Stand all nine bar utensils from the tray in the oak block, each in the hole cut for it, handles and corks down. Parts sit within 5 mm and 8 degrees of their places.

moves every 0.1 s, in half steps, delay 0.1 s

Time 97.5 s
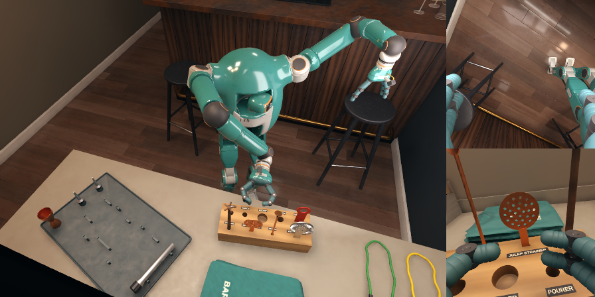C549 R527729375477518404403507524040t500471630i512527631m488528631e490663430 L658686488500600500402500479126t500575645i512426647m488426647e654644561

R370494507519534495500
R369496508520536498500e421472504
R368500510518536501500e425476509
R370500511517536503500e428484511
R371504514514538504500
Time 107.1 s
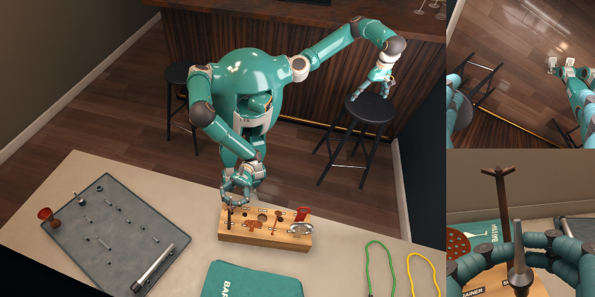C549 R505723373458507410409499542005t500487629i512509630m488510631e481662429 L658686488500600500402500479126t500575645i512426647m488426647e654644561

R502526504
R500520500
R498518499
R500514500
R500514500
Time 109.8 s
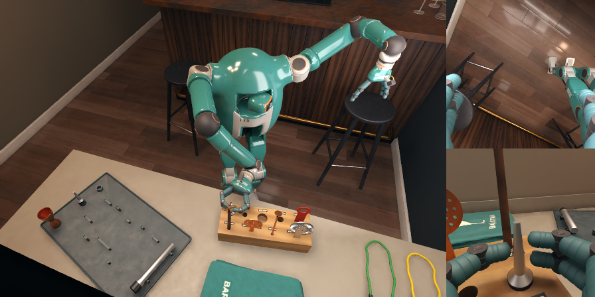C549 R506736373458506409409498542018t500482629i512517630m488517630e485673428 L658686488500600500402500479126t500575645i512426647m488426647e654644561

hold
hold
R500502500
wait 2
R503484511t500498500i500503500m500503500e514478504
R507466523e523458509
R511450532e517448510
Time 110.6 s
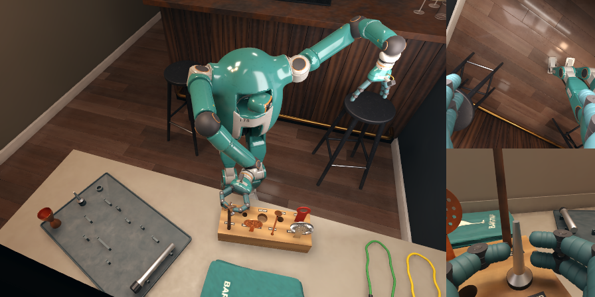C549 R506734375458506409409498542020t500481629i512518630m488518630e487669429 L658686488500600500402500479126t500575645i512426647m488426647e654644561

R505446538e513442513
R483452532504504500500e502438513
R458458524507508500500e475442511
R426470514511512497500e441450505
R400478508516514496500e418452505
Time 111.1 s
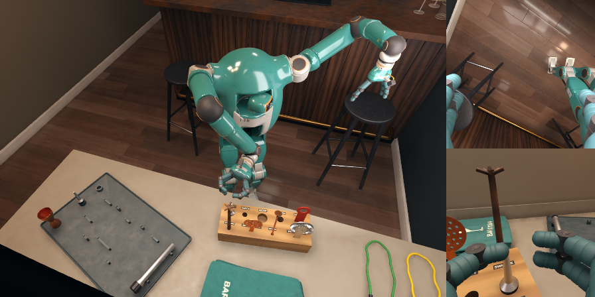C549 R503723382456508411410497544023t500480629i512519630m488520630e486656431 L658686488500600500402500479126t500575645i512426647m488426647e654644561

R382492502521518496500e403460507
R377496499523520497500e390470514
R377500496524524498500e391478519
R375506495526526499500e402482523
R375508495524526503500e409494525
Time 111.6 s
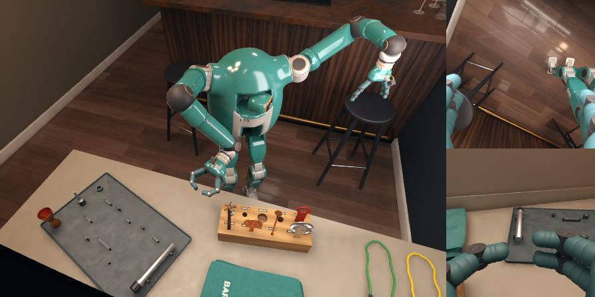C549 R469721383440528425420488559023t500480629i512519630m488520630e455646435 L658686488500600500402500479126t500575645i512426647m488426647e654644560

R377510496521526503500e408510526
R375514498518528506500e414524523
R376516501512530507500e425534521
R376518501507530511500e437540516
R376514501500530512500e454532515
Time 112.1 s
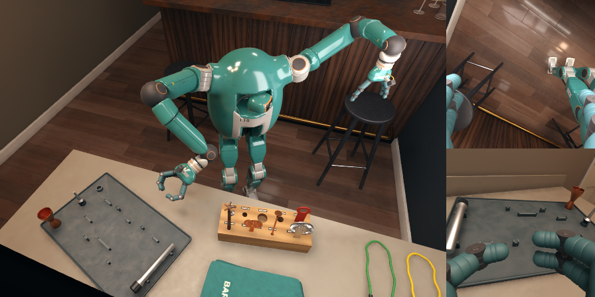C549 R438724384424535446436475573023t500480629i512519630m488520630e437650440 L658686488500600500402500479126t500575645i512426647m488426647e654644560

R376520505495532513500e464536509
R378520506489532514500e462546510
R378524509486530515500e468548507
R377524511482530515500e479540504
R378524514478530513500
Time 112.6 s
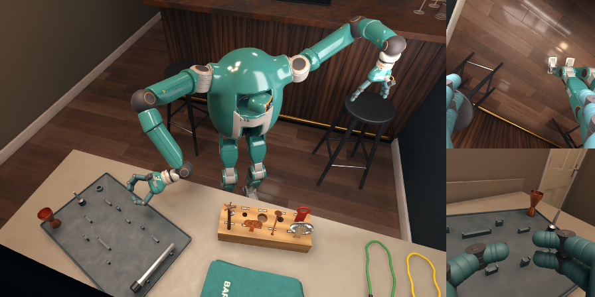C549 R404729386408523469464474589023t500480629i512519630m488520630e426661443 L658686488500600500402500479126t500575645i512426647m488426647e654644561

R377526515477528512500
R381524516476526509500e477550507
R388524517479522508500e478552510
R401522518483518506500
R415518517485514505500
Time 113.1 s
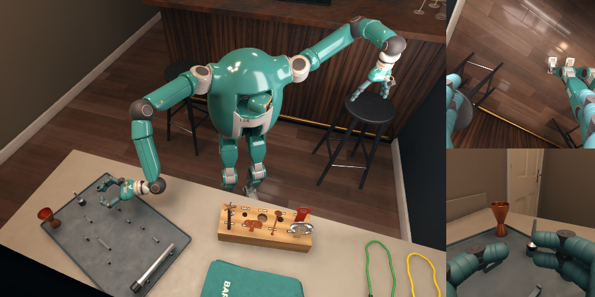C549 R368735391401507492492492599023t500480629i512519630m488520630e420676445 L658686488500600500402500479126t500575645i512426647m488426647e654644561

R433518516489510503500
R443516513493508500500
R460510509496504500500
R474508505
R486504503500500500500
